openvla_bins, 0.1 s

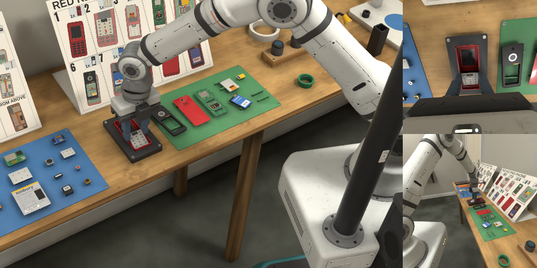R -164 -6 1459, -8 70 71, 82 -35 45, 39. Camera 1886, 6 -70 -72

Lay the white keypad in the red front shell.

128 128 128 128 129 127 85
